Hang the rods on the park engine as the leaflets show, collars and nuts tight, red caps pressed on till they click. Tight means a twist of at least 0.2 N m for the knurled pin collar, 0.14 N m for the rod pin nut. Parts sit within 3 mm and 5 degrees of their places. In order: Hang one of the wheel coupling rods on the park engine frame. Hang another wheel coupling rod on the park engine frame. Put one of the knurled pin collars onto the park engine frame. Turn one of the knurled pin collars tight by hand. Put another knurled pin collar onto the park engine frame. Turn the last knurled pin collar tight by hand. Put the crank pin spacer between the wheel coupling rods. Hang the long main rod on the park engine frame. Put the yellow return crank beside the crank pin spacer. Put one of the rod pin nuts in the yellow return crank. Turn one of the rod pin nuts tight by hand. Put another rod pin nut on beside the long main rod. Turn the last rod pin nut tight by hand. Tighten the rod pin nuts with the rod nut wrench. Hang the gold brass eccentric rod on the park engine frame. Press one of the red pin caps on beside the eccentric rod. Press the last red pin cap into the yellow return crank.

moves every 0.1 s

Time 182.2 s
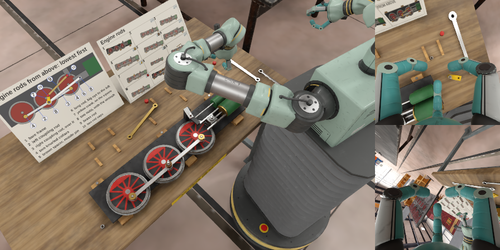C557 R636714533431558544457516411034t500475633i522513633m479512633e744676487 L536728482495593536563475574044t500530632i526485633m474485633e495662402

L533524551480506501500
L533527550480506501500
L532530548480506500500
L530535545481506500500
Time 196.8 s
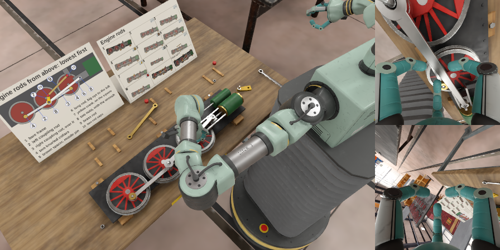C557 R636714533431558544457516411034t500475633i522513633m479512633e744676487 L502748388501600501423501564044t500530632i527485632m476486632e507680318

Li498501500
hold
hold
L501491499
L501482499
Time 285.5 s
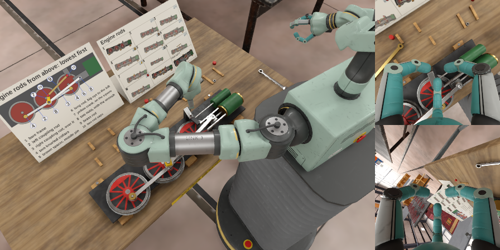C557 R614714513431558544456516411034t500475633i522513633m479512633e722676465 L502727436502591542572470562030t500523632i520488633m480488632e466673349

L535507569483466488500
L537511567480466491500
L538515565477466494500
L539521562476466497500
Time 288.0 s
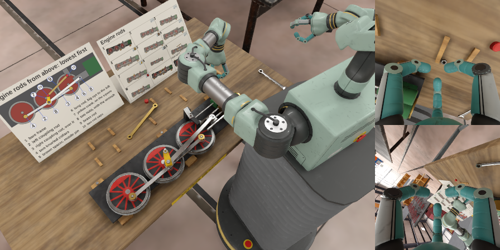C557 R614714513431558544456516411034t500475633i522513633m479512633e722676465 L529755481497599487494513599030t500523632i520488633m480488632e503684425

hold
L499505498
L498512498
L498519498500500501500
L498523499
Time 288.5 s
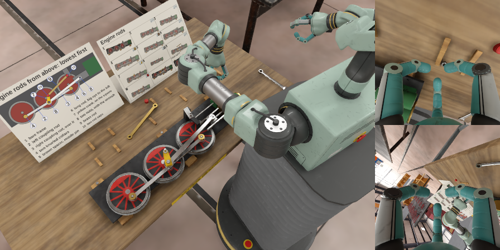C557 R615714513431558544456516411034t500475633i522513633m479512633e722676465 L528759481496599486494513599030t500523632i520488633m480488632e503686425

L498523499
L498520499
L499513499
L500506498
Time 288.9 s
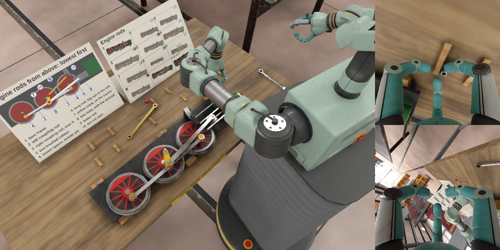C557 R614714513431558544456516411034t500475633i522513633m479512633e722676465 L528766481496599486494513599030t500523632i520488633m480488632e505690425

L502501497
L504499494
L506499492
L507498490
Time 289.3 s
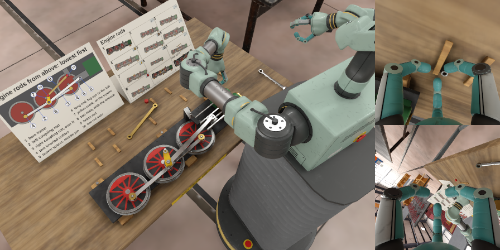C557 R614714513431557544457516411034t500475633i522513633m479512633e722676465 L529766480496599486494513599030t500523632i520488633m480488632e504691424

L509499489
L509498489
L508499490
L507499491
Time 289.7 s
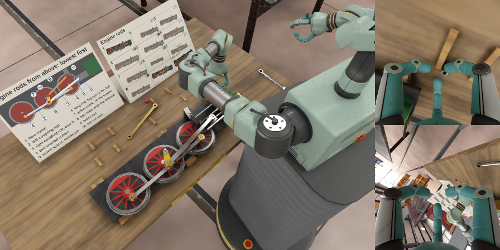C557 R614714513431558544456516411034t500475633i522513633m479512633e722676465 L532766477496599487494513599030t500523632i520488633m480488632e503691423

L504499493500499500500
hold
hold
hold
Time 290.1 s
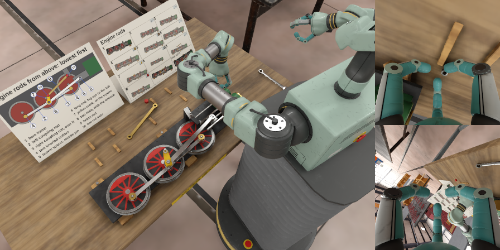C557 R615714513431558544456516411034t500475633i522513633m479512633e722676465 L533766476496599487493513599030t500523632i520488633m480488632e503691423

L500491499
L501483499501499500500
L502478502505493499500
L504478504509487498500t500498500i498501500m502501500
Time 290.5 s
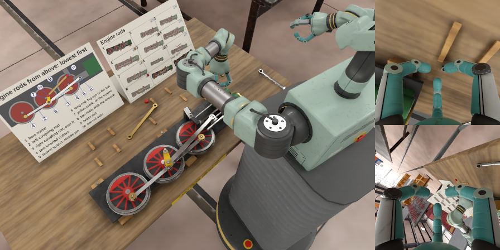C557 R614714513431558544456516411034t500475633i522513633m479512633e722676465 L533763476496599488491512599030t500523632i520488633m480488632e502689423

L504483506511484498500t500497499i497502498m503502499
L504488505510484498500t500498500i498501500m502501500
L503493503507489498500t500498499i497502498m502501498
L501495502504494499500t500501500i501500500m500500501
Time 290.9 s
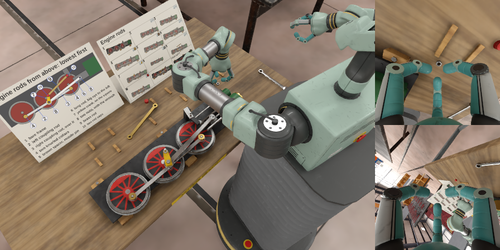C557 R614714513431557544457516411034t500475633i522513633m479512633e722676465 L534758478499600498475502597025t500520632i517490632m482490632e498689420

Lt500500501i500500501
L500498499
hold
hold
L500508498500497500500
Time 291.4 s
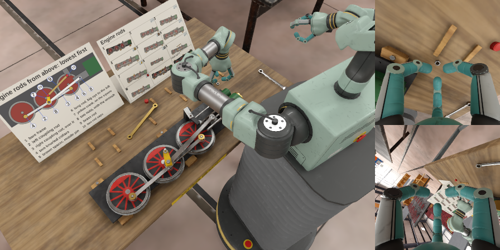C557 R615714513431558544456516411034t500475633i522513633m479512633e722676465 L535758479500600500473500596025t500520633i517490633m482489633e498690419

L500517499501495500500
L500523499501494500500e506522499
L500523499501495500500
L500516499
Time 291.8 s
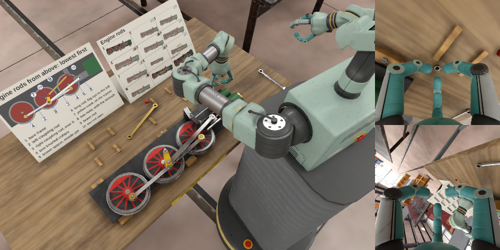C557 R614714513431558544456516411034t500475633i522513633m479512633e722675465 L535764479500600500467500595025t500520633i517490633m482489633e499695419

L500508499500498500500
hold
hold
L500499498
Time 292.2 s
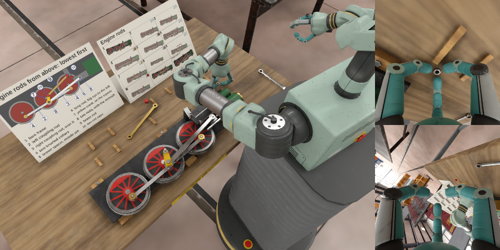C557 R615714513431558544456516411034t500475633i522513633m479512633e722675465 L535767479500600500466500594025t500520633i517490633m482489633e499697419

hold
Lt500495500i495503500m505503500
L499498498
Lt500495500
L500497499t500496499i495503499m505503499
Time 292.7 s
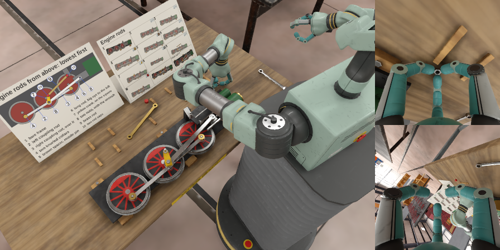C557 R614714513431558544456516411034t500475633i522513633m479512633e722675465 L535767479500600500466500594015t500515633i513492633m486492633e499697418

Lt500496500i495503500m505503500
L500498499t500496500i495503500m505503500
Lt500496500i496503500m504503500
Lt500499499i498502498m502501498
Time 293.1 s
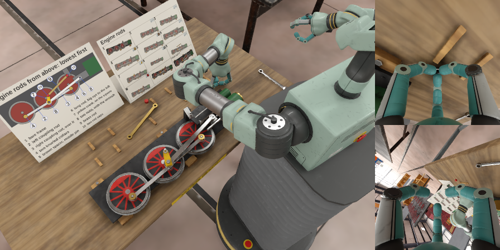C557 R615714513431557544456516411034t500475633i522513633m479512633e722675465 L535766479500600500466500594008t500512633i510494634m490494634e499696419

L500499499t500498497i495503495m505503495
L500498499t500498497
hold
Lt500496497i494502496
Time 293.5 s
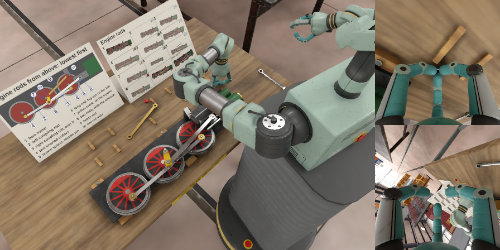C557 R614714513431558544456516411034t500475633i522513633m479512633e722675465 L535766479500600500466500594008t500513632i510495633m490495632e499696419

L500498498i494503496m506503496
Lt500495497i493503495m507503495
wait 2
L500495499
L499491499
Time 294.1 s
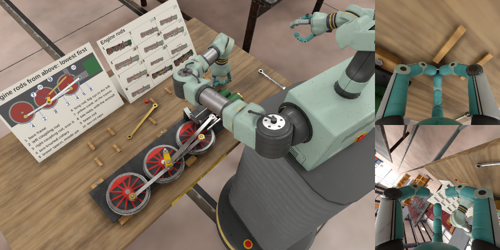C557 R614714513431558544456516411034t500475633i522513633m479512633e722675465 L535766479500600500466500594008t500513632i510495633m490494632e499696419

L499485499
L499479498
L500466496501499500500
L499453493502496499500
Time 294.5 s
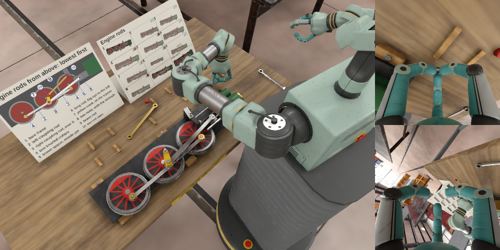C557 R614714513431558544456516411034t500475633i522513633m479512633e722675465 L534760479500600500466500594008t500513632i510495633m490494632e498692419

L498440484505489497500
L495433473509481494500
L493436459514471490500
L490445448517463487500
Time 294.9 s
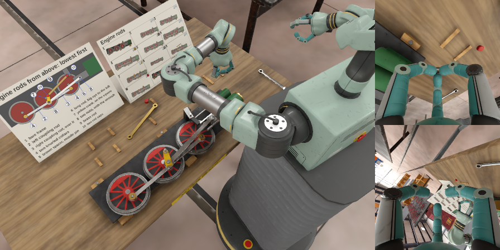C557 R615714513431557544457516411034t500475633i522513633m479512633e722675465 L534740472504599510449494586008t500513632i510495633m490494632e488684410

L489459439516456484500
L488470435513452482500
L488482432505450482500
L488491431497449484500e481522443
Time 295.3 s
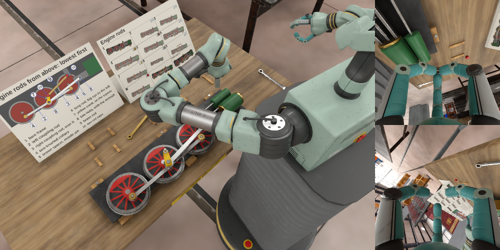C557 R614714512431557544457516411034t500475633i522513633m479512633e722675465 L530728453512595530412495548008t500512632i510495633m490494632e475690387

L489501432488449488500
L490509434481449493500
L491518438476450498500
L491525443474453502500
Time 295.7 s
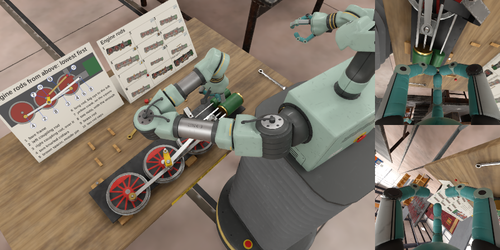C557 R614714512431558544456516411034t500475633i522513633m479512633e722675465 L526730431507598520401508492008t500512632i510495633m490494632e472693376

L493529455478463503500
L495528468485475503500
L498520482492486502500
L499511491496494501500
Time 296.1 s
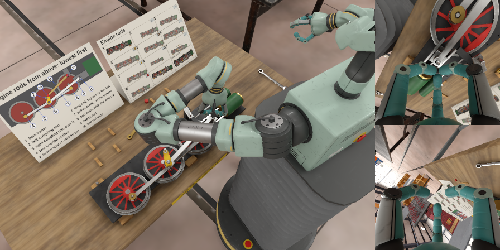C557 R614714513431558544456516411034t500475633i522513633m479512633e722675465 L524739419500600501409501458008t500512632i510495633m490494632e472697374

hold
hold
hold
hold
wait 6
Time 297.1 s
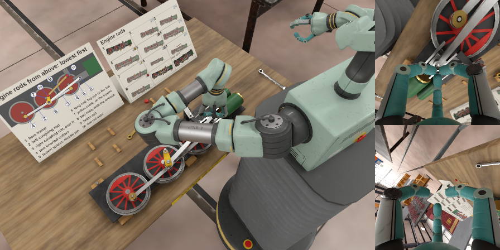C557 R614714513431558544456516411034t500475633i522513633m479512633e722675465 L524741418500600500410500457008t500512632i510495633m490494632e472697374

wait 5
L500501499
L500503499
L500505499
L500505499
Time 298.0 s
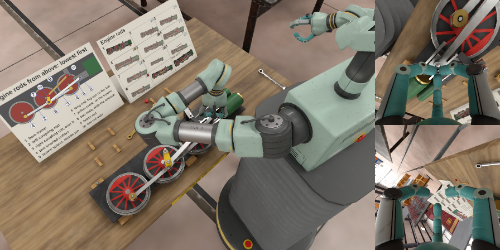C557 R614714513431558544456516411034t500475633i522513633m479512633e722675465 L524742418500600500410500457008t500512632i510495633m490494632e472698374

L500506498
L500506498
L500505499
hold
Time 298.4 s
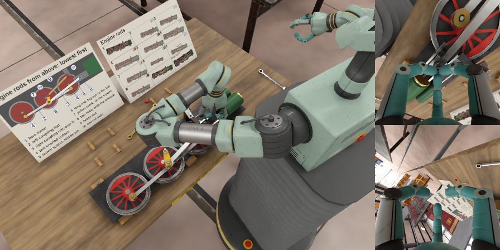C557 R614714513431558544456516411034t500475633i522513633m479512633e722675465 L524743418500600500410500456008t500513632i510495632m490494632e472699373

hold
L500499499
hold
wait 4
L500499498501512500500
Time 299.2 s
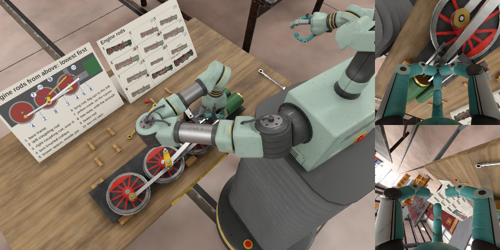C557 R614714513431558544456516411034t500475633i522513633m479512633e722675465 L524743418500600500410500457008t500513632i510495632m490494632e473699373

L500500498501525500500
L500500498501544499500
L500500498500558500500
L500500498500568500500
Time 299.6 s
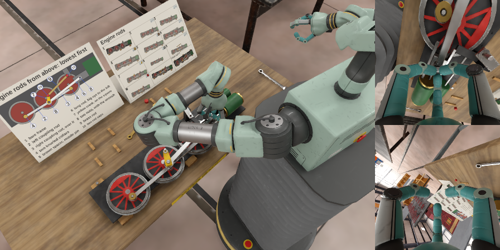C557 R614714513431558544456516411034t500475633i522513633m479512633e722675465 L524743418500600501400500495008t500512632i509495632m490494632e471696373

L500500498500572500500
L500500498500573500500
L500500498500573500500
L500500498500574500500
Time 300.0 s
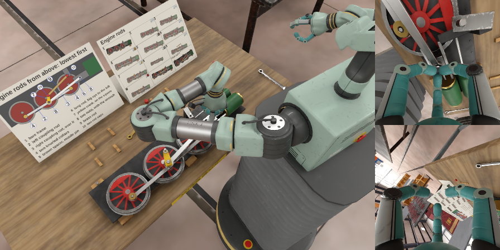C557 R614714513431558544456516411034t500475633i522513633m479512633e722675465 L524744418500600500428500569008t500513632i509495632m490494632e470688373

L500500498500574500500
L500500498499574500500
L500500498500574500500
L500500498500574500500
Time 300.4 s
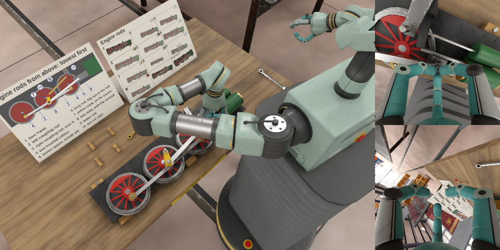C557 R614714513431558544456516411034t500475633i522513633m479512633e722675465 L524744418500600500503500600008t500513632i510495632m490494632e469681374

L500500498500574500500
L500500498500574500500
L500500498500574500500
L500500499500573500500
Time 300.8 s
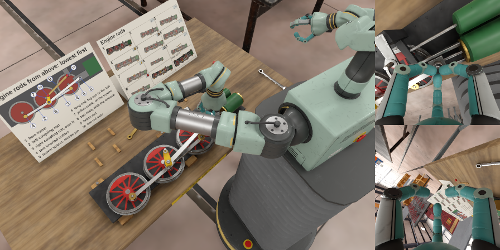C557 R614714513431558544456516411034t500475633i522513633m479512633e722675465 L524744418500600500576500565008t500512632i510495632m490494632e469675375

L500500499500573500500
L500500499500574500500
L500500499500574500500
L500500499500574500500
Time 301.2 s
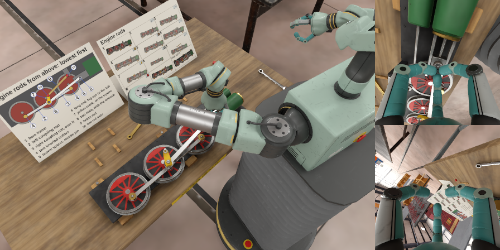C557 R614714513431558544456516411034t500475633i522513633m479512633e722675465 L524744418500600500599500487008t500512632i510495632m490494632e470669376

L500500499500574500500
L500500498500574500500
L500500498500570500500t500497498i494502497m505503497e505479507
L500501498500549500500t500499499i498501499m502501499
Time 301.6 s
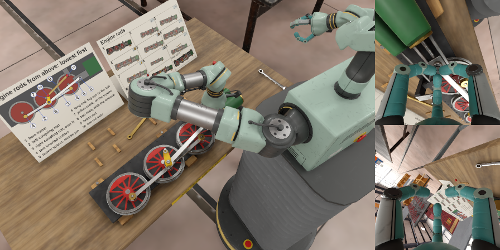C557 R615714513431558544456516411034t500475633i522513633m479512633e722675465 L524744418500600500558500419008t500512632i510494632m490494632e471663378

L500502497500523500500t500501500i501500500m499500500
L500502497500497500500t500502500i502499500m498499500
L500502497500477500500t500504500i503498500m497498500
L500501498500456500500t500503500
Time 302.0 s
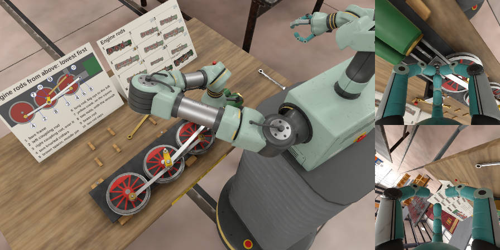C557 R615714513431558544456516411034t500475633i522513633m479512633e722676465 L524744418500600500544500410010t500514632i510494632m489493632e471661379

L500500499500439500500i502499501m498499500
L500499499500428500500i502499500
L500499499500423500500i501499500
L500499499500421500500
